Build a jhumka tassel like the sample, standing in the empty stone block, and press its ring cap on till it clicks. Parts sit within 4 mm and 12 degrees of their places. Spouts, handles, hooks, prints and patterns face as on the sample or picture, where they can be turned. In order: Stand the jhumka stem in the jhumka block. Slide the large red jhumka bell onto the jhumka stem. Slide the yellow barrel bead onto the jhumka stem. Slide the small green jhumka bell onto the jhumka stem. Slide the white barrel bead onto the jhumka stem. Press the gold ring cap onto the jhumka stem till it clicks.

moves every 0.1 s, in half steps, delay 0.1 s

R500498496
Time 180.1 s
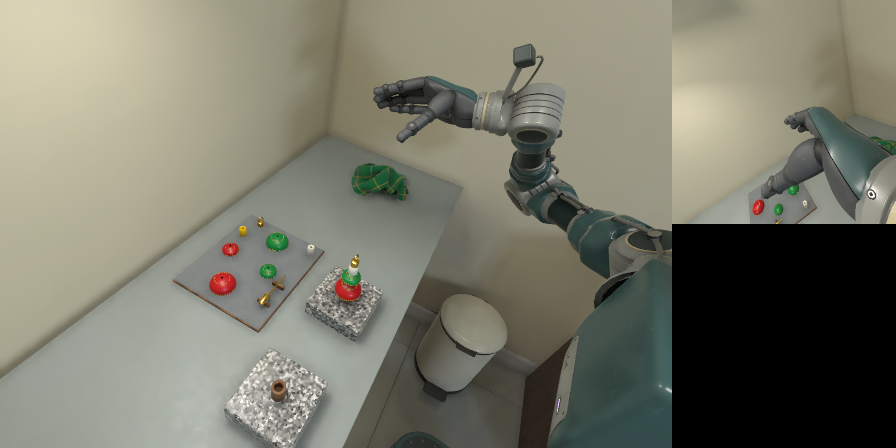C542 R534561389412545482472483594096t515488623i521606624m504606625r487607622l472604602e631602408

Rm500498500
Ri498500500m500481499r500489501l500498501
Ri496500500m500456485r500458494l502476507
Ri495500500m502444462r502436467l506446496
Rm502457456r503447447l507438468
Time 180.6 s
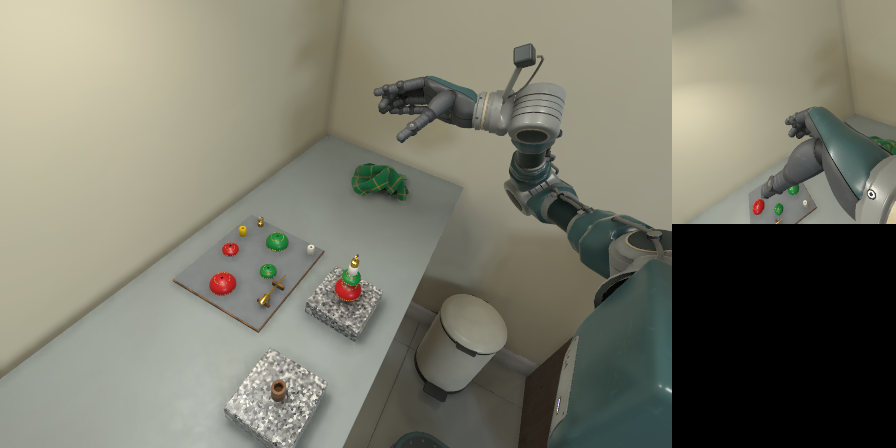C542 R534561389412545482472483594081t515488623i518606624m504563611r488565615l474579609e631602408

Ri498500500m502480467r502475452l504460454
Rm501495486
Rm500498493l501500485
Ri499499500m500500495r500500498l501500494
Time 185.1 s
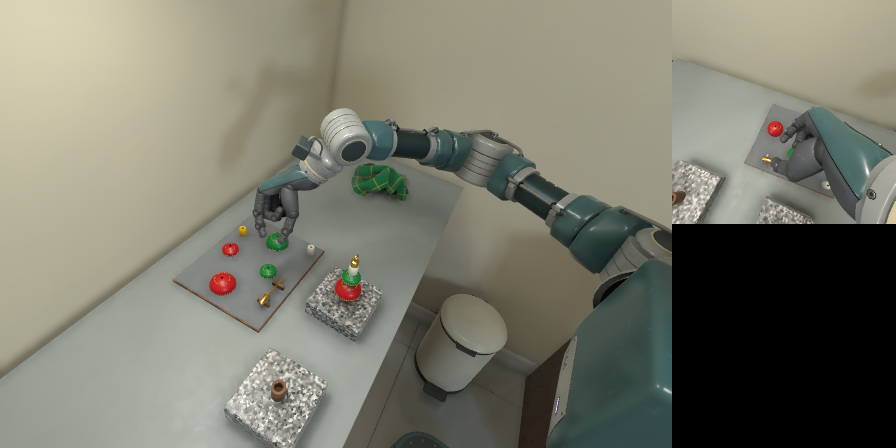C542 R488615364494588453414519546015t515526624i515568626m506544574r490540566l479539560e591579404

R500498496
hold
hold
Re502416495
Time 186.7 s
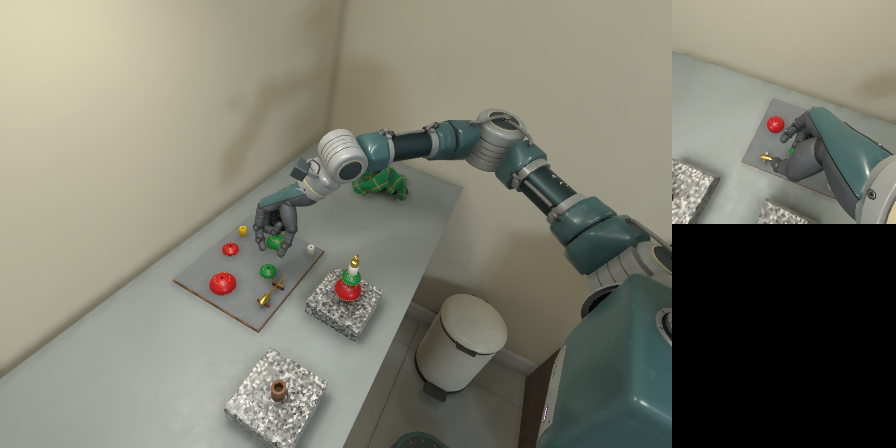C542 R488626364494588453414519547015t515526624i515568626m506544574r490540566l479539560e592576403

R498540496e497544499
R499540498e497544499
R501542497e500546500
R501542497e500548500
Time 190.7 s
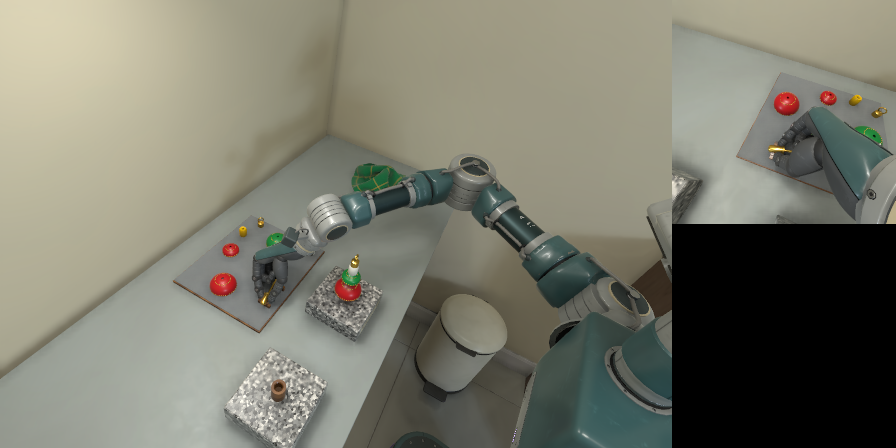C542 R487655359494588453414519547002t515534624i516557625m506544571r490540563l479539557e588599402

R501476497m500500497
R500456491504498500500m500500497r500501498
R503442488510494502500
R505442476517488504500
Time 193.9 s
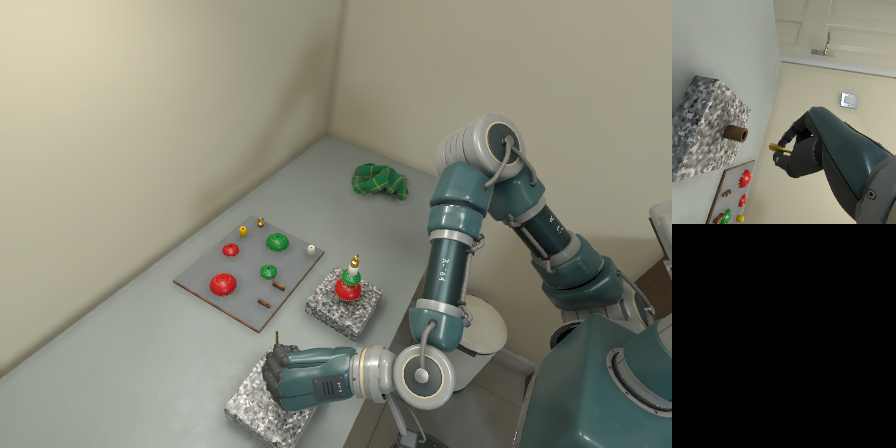C542 R498628308446551567421496439002t516535624i516558625m506544567r490541560l479540554e563561360

R508526479519488503500e472542495
R505528487512492502500e477540501
R504524494e482536504
R503514497e489530509
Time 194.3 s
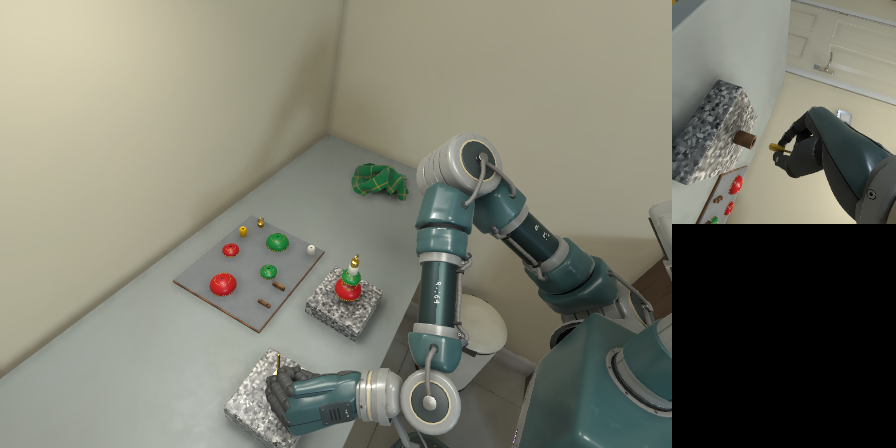C542 R499633305441544568424500434002t516535624i516558625m506544567r490541560l479540554e558569359

R501506497e492526512
Re495522509
Re496520511
hold
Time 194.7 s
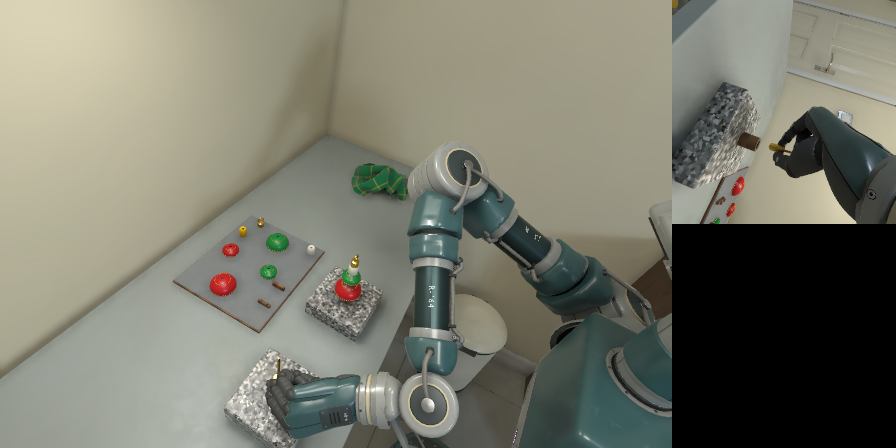C542 R499634305441544568424500434002t516535624i516558625m506544567r490541560l479540554e557574361

hold
hold
R502508504498500501500e498518512
R503516507494500502500e498534520
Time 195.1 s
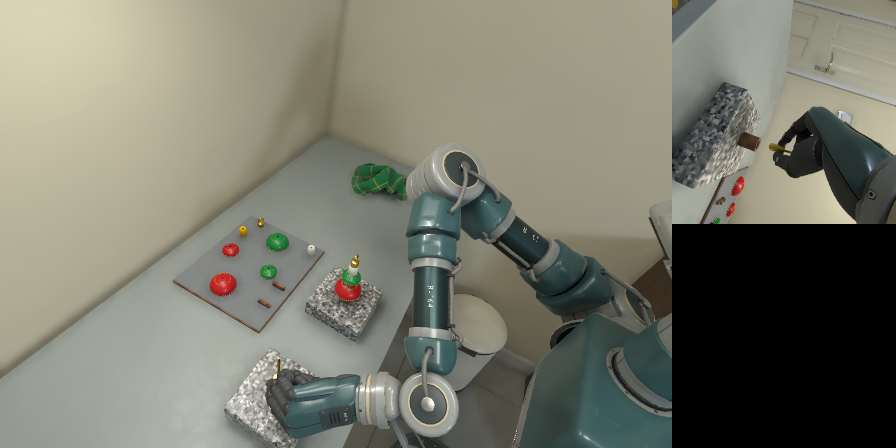C542 R499635305441544568425500434002t516535624i516558625m506544567r490541560l479540554e556575363

R502520510493500503500e498542525
R502520506494500502500e496538517
R501520502e495536513
R500518500t500503499i501496499e495534509
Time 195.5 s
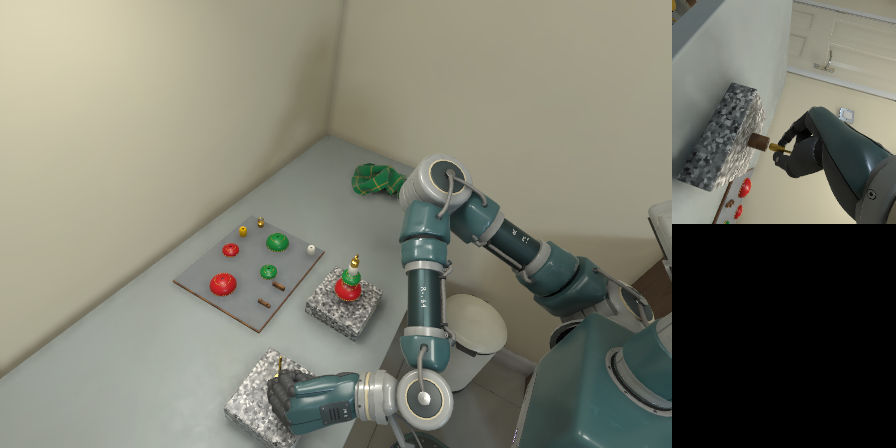C542 R499639307440546566425496434002t516535624i516558625m506544567r490541560l479540554e555583367

R500514500e496534511
R502512499e497528508
Re499514503
hold
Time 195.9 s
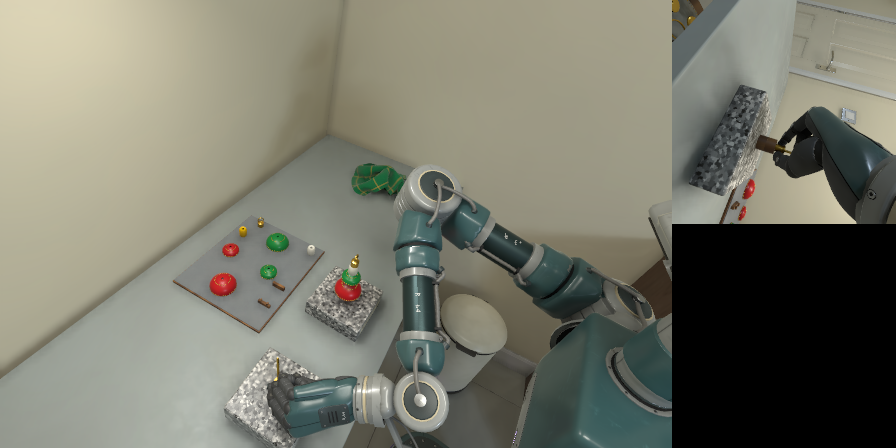C542 R499642307441546566424496435002t516535623i516558626m506544567r490541560l479540554e555589368

hold
hold
Rt500502500i500498499
Rt500501500i499500500
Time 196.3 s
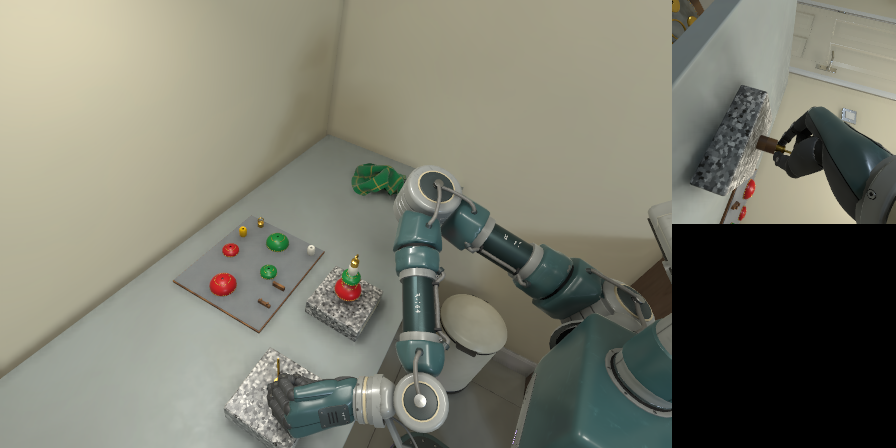C542 R499642307440546566425496435002t516534624i516558626m506544567r490541560l479540554e555589368

Rt500499500i500501500
Rt500498500i500502500
Rt500497500i500502500
Rt500497500i500503500
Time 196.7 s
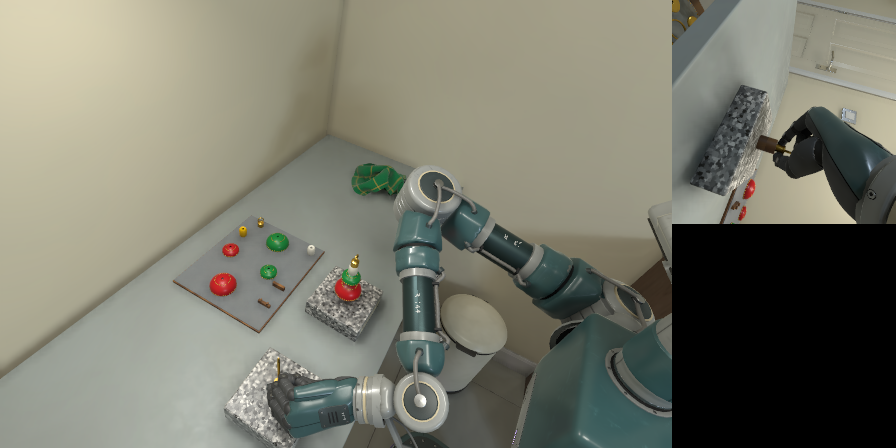C542 R499642307441546566425496435005t516532624i516560626m506544567r490541560l479540554e555589368

Rt500491500i500510500m500500502r500500502l500500502
Rt499486501i499515500
Rt499481501i499518500m500501503
Rt499480501i499519500m500500502r500500502l500500502
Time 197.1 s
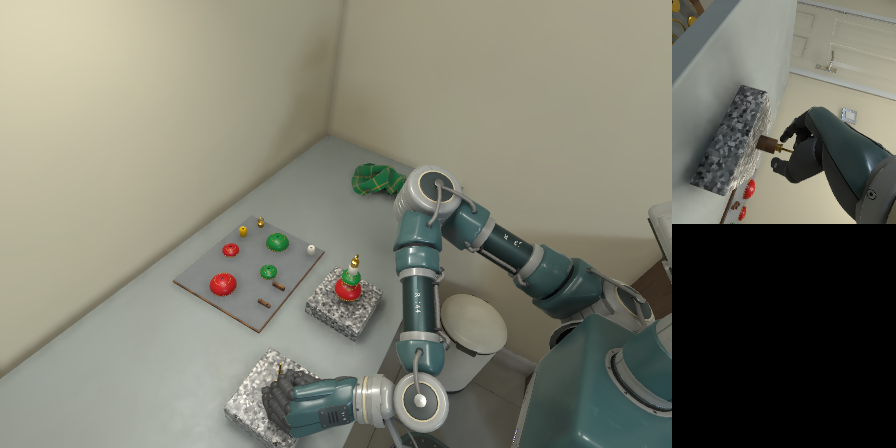C542 R499642307440546566425496435025t515519625i515574626m506544569r490541562l478540556e555589368

Rt500485500i500515500m500499505
Rr500500502l500500502
Rr500500502l500500502
hold
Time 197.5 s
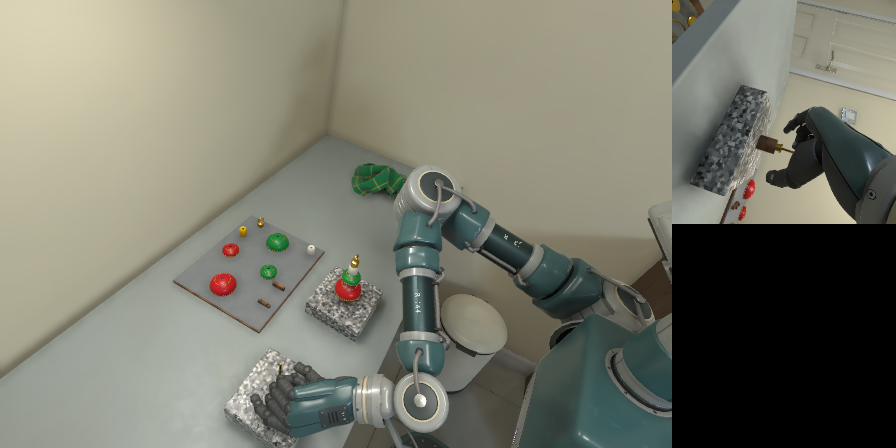C542 R499642307441546566425496435046t515505625i515589626m506543574r490541564l478540558e555589368

hold
Rr500499501l501499501
hold
hold
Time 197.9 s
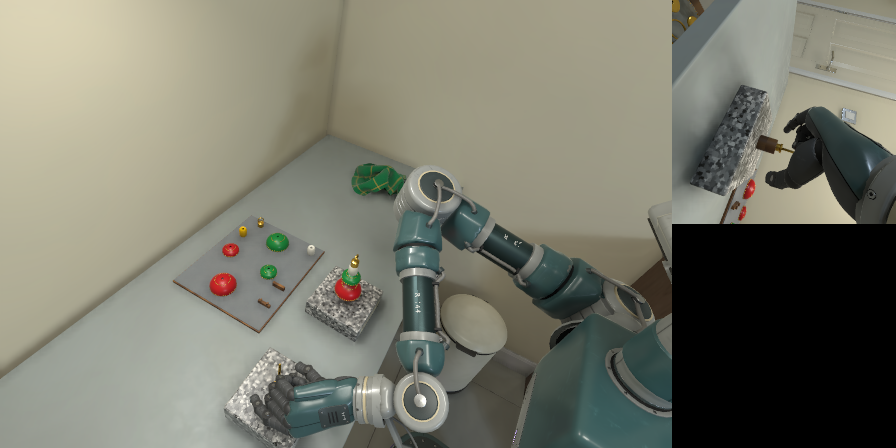C542 R499642307440546566425496435047t515504625i515589626m506543574r490541565l479539559e555589368

R503496497r500500501
R506486493e500510504
R513470485e498520505
R519454479e496528506
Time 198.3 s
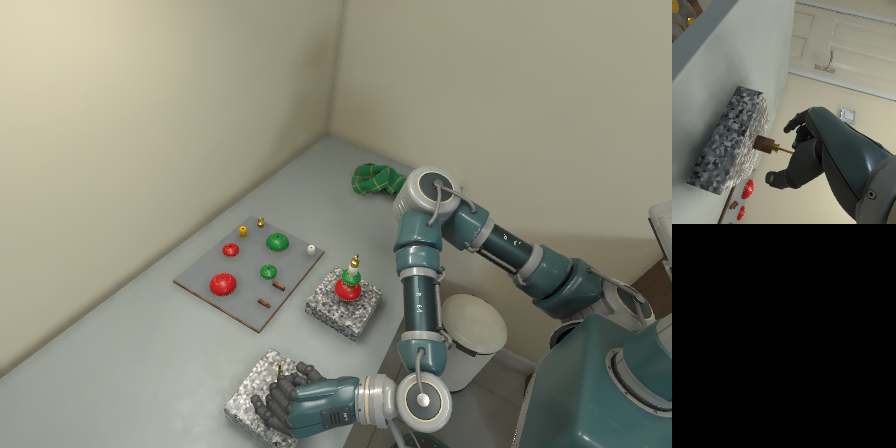C542 R501638306440546566425496434047t515504625i515589626m506543574r490540566l479539560e555590368

R522440475498502501500e494532501
R525430476e494512492
R514440492490506498500
R495462519479512496500
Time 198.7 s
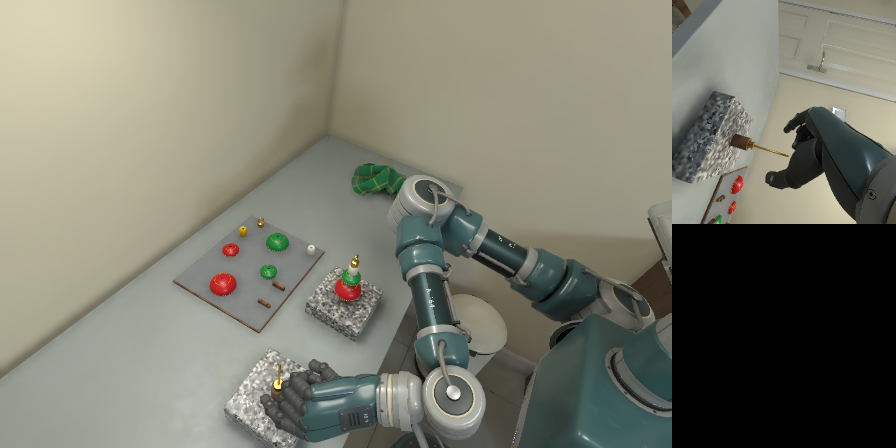C542 R505626302442549565423494436047t515504625i515589626m506543574r490540566l479539560e554593368

R479486542472516495500
R471498554470518496500
R469502555467518495500
R469504555467518495500
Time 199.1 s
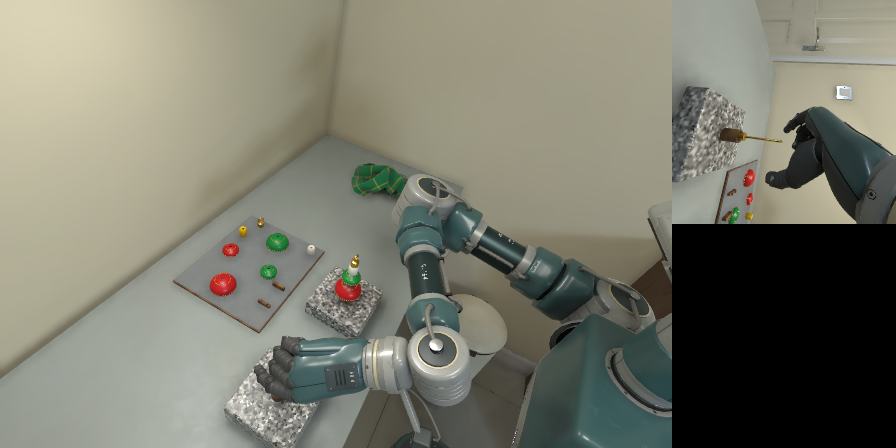C542 R499625312452565559415484449047t515504625i515589626m506543574r490540566l479539560e559600377

R471504554467518495500e528548540
R469504555467518495500
R470504557468518497500
R470504557470518496500
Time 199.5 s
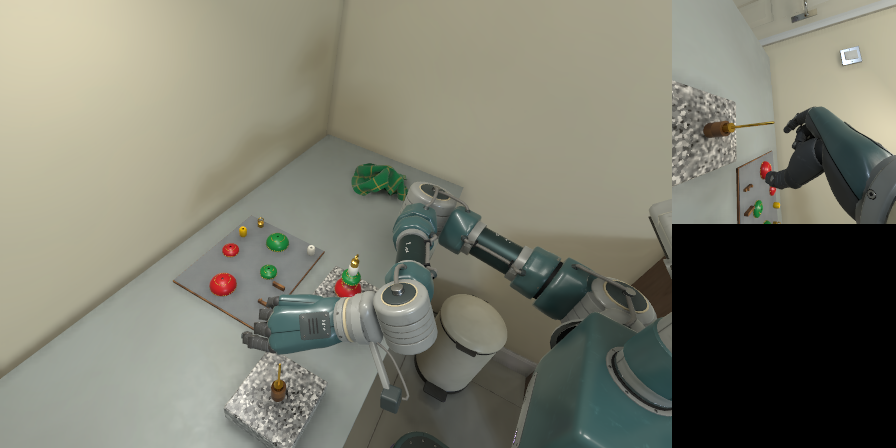C542 R493626324462580547409477466047t515504625i515589626m506543574r490540566l479539560e565608385

R470506557469518494500
R469506555467518495500
R469506555467518495500
R470506557467518495500
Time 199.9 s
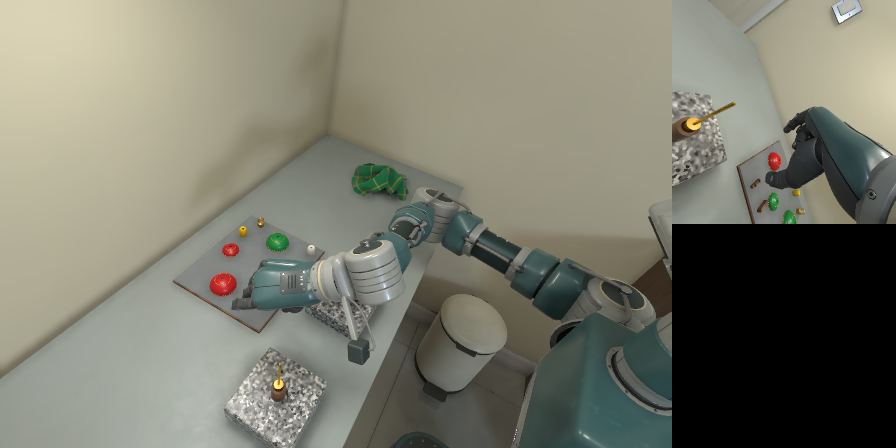C542 R487628335472591530404475484047t515504625i515589626m506543574r490540566l479539560e570615389

R470506557470518496500
R470504557470518496500e520512515
R470506557467518495500
R470504557467518495500
